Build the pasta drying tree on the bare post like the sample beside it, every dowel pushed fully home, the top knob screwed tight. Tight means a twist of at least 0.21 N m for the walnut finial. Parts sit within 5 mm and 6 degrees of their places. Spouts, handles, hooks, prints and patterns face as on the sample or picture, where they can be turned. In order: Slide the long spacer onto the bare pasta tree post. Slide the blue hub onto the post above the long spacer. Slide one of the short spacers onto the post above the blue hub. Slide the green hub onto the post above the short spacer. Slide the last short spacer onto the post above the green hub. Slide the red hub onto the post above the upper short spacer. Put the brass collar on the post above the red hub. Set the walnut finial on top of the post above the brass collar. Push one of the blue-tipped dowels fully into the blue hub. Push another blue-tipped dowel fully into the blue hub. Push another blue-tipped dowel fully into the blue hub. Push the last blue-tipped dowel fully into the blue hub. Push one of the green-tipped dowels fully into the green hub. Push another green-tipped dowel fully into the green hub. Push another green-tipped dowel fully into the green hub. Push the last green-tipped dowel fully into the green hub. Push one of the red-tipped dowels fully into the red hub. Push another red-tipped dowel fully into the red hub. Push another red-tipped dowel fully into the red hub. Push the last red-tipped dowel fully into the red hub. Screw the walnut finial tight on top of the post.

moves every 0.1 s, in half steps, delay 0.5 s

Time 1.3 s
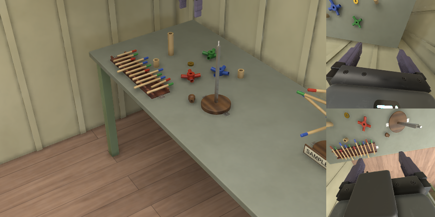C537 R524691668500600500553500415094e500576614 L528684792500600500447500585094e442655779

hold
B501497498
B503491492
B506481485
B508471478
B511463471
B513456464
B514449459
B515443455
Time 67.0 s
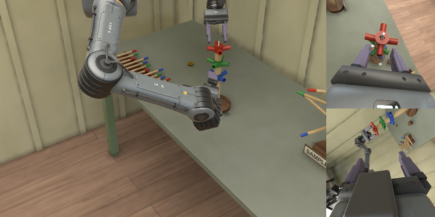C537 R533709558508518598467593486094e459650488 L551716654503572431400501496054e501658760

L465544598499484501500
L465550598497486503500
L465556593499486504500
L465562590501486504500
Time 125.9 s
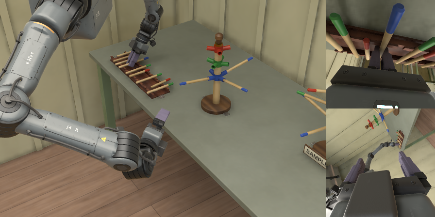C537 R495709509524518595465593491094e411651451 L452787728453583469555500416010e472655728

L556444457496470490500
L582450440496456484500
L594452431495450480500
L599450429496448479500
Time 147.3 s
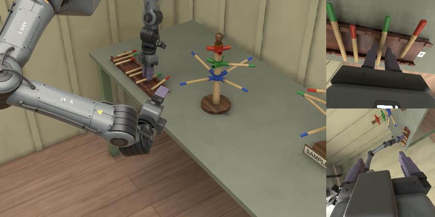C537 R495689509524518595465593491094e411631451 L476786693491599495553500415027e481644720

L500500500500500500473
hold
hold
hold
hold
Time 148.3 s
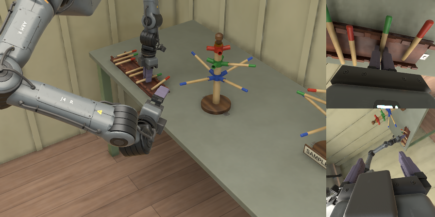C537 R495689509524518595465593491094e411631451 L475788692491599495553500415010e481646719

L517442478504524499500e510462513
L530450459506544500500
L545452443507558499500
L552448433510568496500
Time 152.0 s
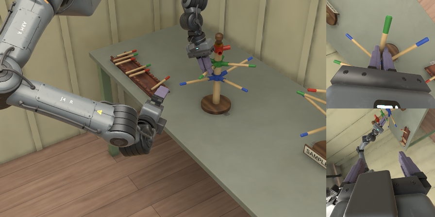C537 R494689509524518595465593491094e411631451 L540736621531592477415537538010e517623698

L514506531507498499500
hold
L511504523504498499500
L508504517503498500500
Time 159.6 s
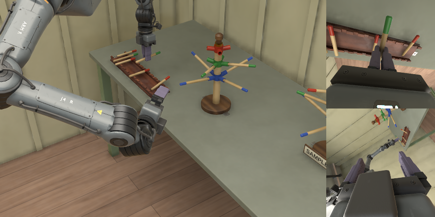C537 R495689509524518595465593491094e411631451 L481766707504599484562485423010e466622734

L608440465488486479500
L611444462488486479500
L611448462490486479500
L614456462490486479500
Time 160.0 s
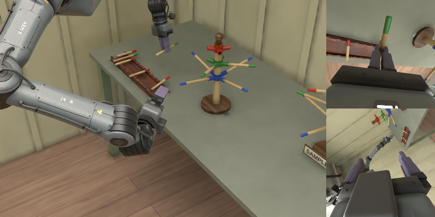C537 R495689509524518595465593491094e411631451 L504751700520595475566468432010e464616735

L615466461490486481500e543520486
L617482456490488481500
L617496454493488482500
L593510452495492483500
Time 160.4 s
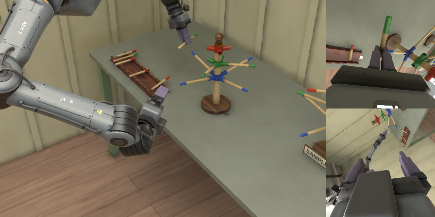C537 R495689509524518595465593491094e411631451 L532737690540586470566450444010e465615735

L564510451496496484500
L535510455499500487500
L509508461
L495506472500500497500
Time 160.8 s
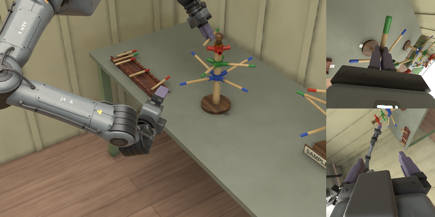C537 R495689509524518595465593491094e411631451 L555732682553579468563438453010e477622730

hold
hold
L500500500
hold
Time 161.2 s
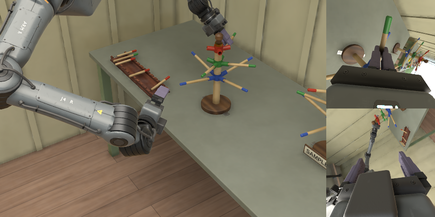C537 R495689509524518595465593491094e411631451 L568734672562572468557431456010e484629726

L497502494501500499500
L493502490
L489504483
L488506479500502500500
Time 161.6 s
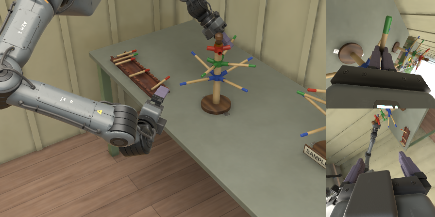C537 R495689509524518595465593491094e411631451 L567734669562571468557430456010e484629725

L488508476499502501500
L486508472497504503500
L479512462
L475514452
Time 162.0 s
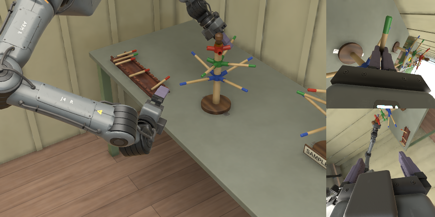C537 R495689509524518595465593491094e411631451 L566735668563571468557430456010e484630725

L474514453496506504500
L474514453
L477514459
L481512466
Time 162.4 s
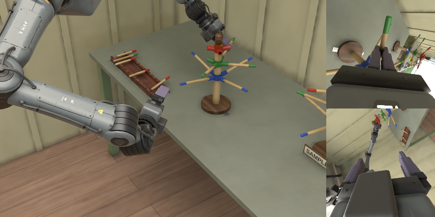C537 R495689510524518595465593492094e411630451 L565735666563571469556430455010e484631725

L483510471
L488508479497502503500
L490506487499500501500
L496504496500500500500
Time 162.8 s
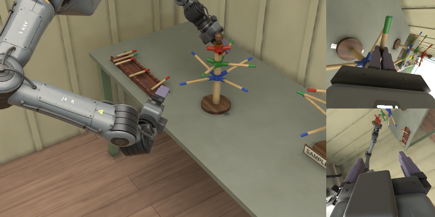C537 R495689510524518595465593491094e411631451 L563736661562571468556430455010e485632724

L499504499500500500500
hold
hold
L497502497501500501517
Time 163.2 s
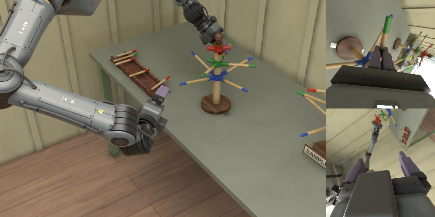C537 R495689510524518595465593491094e411631451 L563736661563571468556430456010e484632724

hold
L496500499
hold
L494500500500500500500
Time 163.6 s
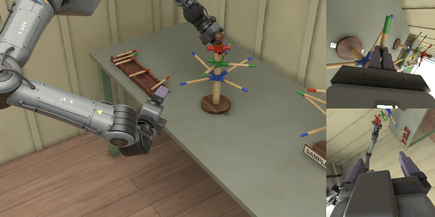C537 R495689509524518595465593491094e411631451 L563736661563571468556430456010e484632724

L496496504
L490486507
L479476512
L460472525501502504500
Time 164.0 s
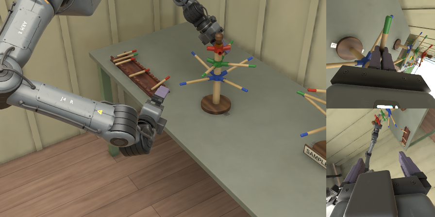C537 R495689509524518595465593491094e411631451 L562736661563571468557431456025e484632724

L443474539504506507500
L426490555505512514500
L410512568508514520500
L407522574510516521500
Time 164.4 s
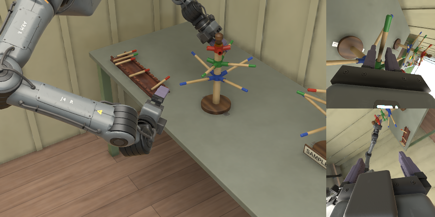C537 R495689509524518595465593491094e411631451 L559733662563571468557431456027e482629726

L406524575510516521500
L404528576510514521500
L401532576511514523500
L406534575510514521500
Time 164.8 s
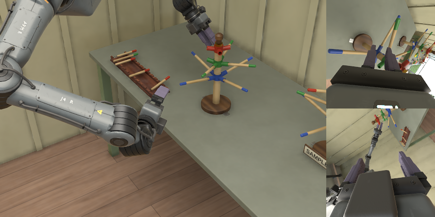C537 R495689509524518595465593491094e411630451 L543731674553579468560439448027e471620733

L408538575510512519500
L407540574510510519500
L407542574510510521500
L407544574510510521500
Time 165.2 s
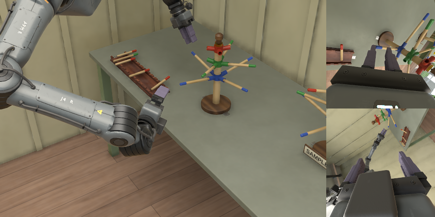C537 R495689509524518595465593491094e411631451 L522737691535588469562453437027e462612736

L407544571508510520500
L404546568507510521500
L406548566505510523500
L406548566504510524500
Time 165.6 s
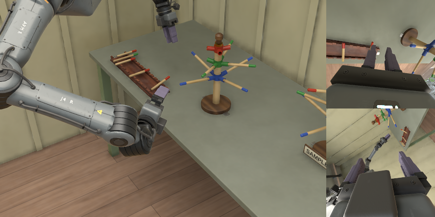C537 R495689509524518595465593491094e411631451 L501746708519595473562468429027e459610736

L406550566502512523500e524542490
L404550565504512524500
L410550562504510524500
L410552557502510523500
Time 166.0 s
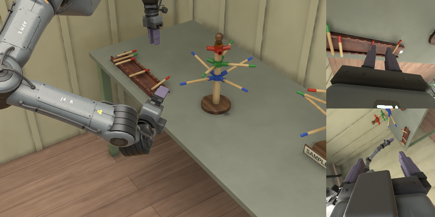C537 R495689509524518595465593491094e411631451 L480756723501597477561481423027e461614736

L423552547503510520500
L452546528503506511500
L477536508501502504500
L492520500
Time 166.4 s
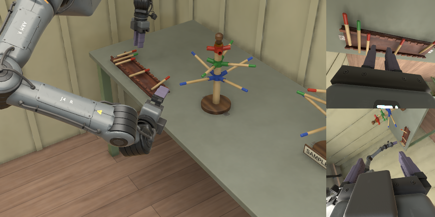C537 R495689509524518595465593491094e411631451 L459767737481596480556494418027e466626733

hold
hold
hold
L497510500
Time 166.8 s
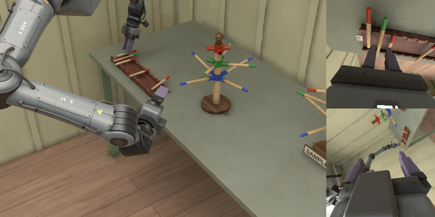C537 R495689509524518595465593491094e411631451 L447777744471594481552499415027e468639728

L494522497
L490530493
L490532493
L490530496
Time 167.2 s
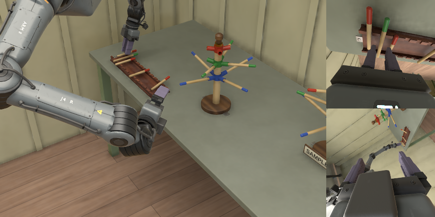C537 R495689509524518595465593491094e411631451 L447778744471594482552500415027e468640728

L492524497
L496514496
hold
L501500501
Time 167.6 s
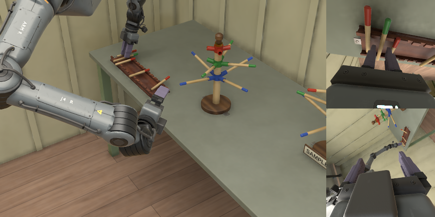C537 R495689509524518595465593491094e411631451 L445784743471594482552500415027e467647724

hold
L500500500500500500473
L500500500
hold
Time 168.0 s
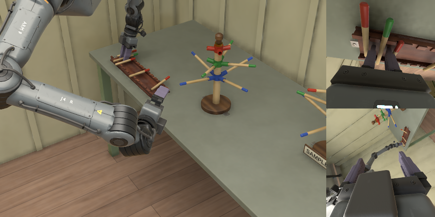C537 R495689509524518595465593491094e411631451 L444788742471594482552500415027e466650722

hold
hold
hold
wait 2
L500498500
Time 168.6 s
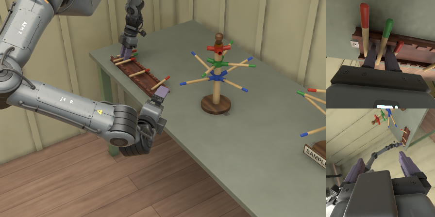C537 R495689509524518595465593491094e411631451 L444788742471594482552500415016e466650722

L500484500
L501466499
L510450493501494499500
L520440480501484499500
L539444457501466499500
L560452436501450496500
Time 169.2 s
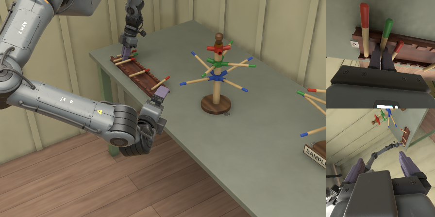C537 R495689509524518595465593491094e411631451 L444787742471594482552500415010e466649724

L573452423501442496500
L576448421503438497500
L578448419506434497500
L580448419506434497500
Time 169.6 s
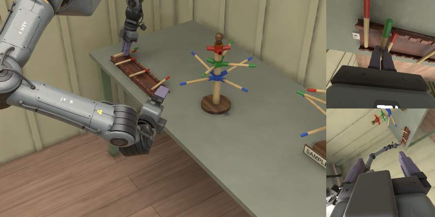C537 R495689509524518595465593491094e411631451 L449774737475595480564501423010e466634731

L580448419506434497500
L580450419504436499500
L578452419504436499500
L578454419504436499500
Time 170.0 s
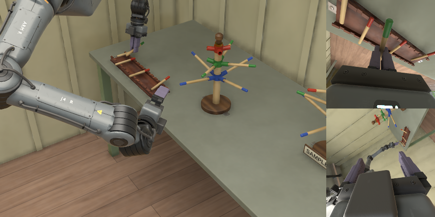C537 R495689509524518595465593491094e411631451 L465763720489596475592500461010e463620735

L579456418503436500500
L580458416503438500500
L579462415503438500500
L578468413503440500500
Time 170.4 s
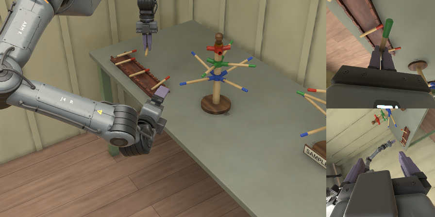C537 R495689509524518595465593491094e411631451 L481753704501597476600500504010e461613736

L578470413501442501500
L578472413501444501500
L575478422501454504500e578548460
L569484433500466506500
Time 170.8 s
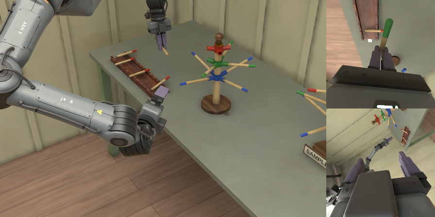C537 R495689509524518595465593491094e411631451 L499743686512598482587498550010e464615735

L554492456499480504500
L533500474500490503500
L514502489
hold
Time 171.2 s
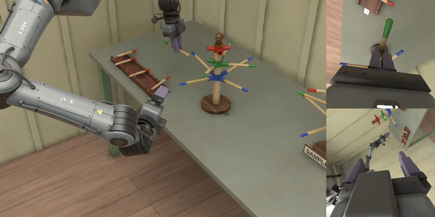C537 R495689509524518595465593491094e411631451 L516737667517598490558498581010e479626729

L500500500
hold
hold
L507502496
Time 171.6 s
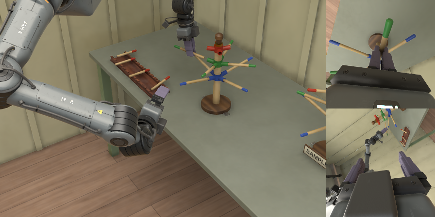C537 R495689509524518595465593491094e411630451 L526735658515598492547500588010e487631723

L514504492
L520502489499500499500
L523500489
L523500489499500499500
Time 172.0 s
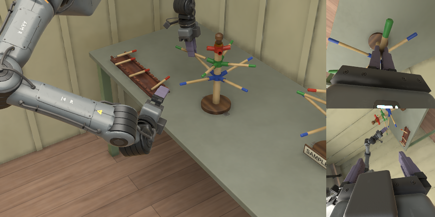C537 R495689509524518595465593491094e411630451 L527735658515598492547500588010e487631723

L531498483499500496500
L537498481497500494500
L543498478
L543496478
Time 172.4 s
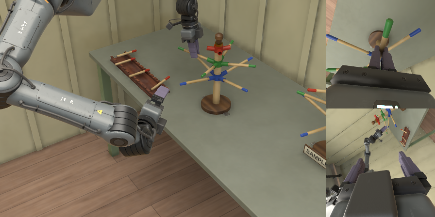C537 R495689509524518595465593491094e411630451 L530736656515599492547500588010e489632721

L540494478497498491500
L533494482
hold
L524496488497500494500
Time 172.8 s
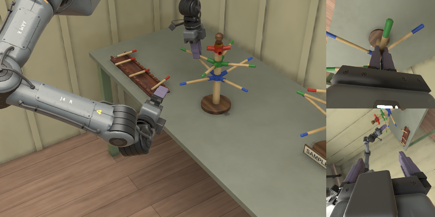C537 R494689509524518595465593491094e411630451 L533736654515599492547500588010e492634719

L517498492497500497500
L510500496
L504502499499500499500
L503502500
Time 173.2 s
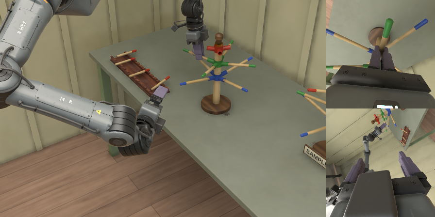C537 R494689510524518595465593491094e411630451 L534737654515599492547500588010e493634718

hold
hold
L501500499500500500517
hold
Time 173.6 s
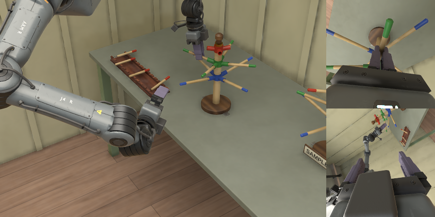C537 R494689509524518595465593491094e411630451 L534737654516598492547500588010e492634718

L501498499
hold
L500498500
L499496501
L497482503
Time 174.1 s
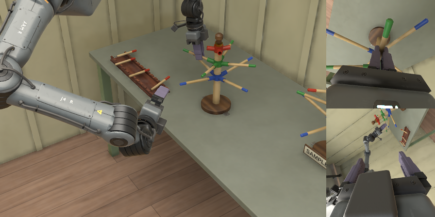C537 R495689509524518595465593491094e411630451 L534737654516598491547500588015e492634719

L496466504
L490450507501506496500
L481442515502516490500e474458531
L470454526502532490500
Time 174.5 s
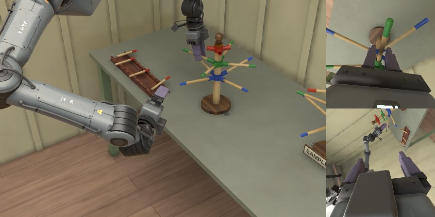C537 R495689509524518595465593491094e411630451 L534736654516598491547500588027e492634719

L460476536502546493500
L443498550503560500500
L430514560504572504500
L430534557506576506500
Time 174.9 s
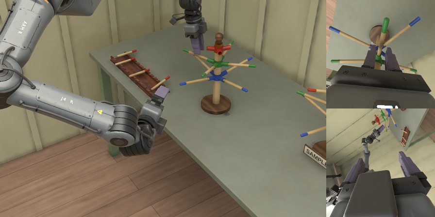C537 R495689509524518595465593491094e411630451 L531724656520598491555497583027e489628723

L436556549506578506500
L443576539506578506500
L446586533506578503500
L449594528504580501500
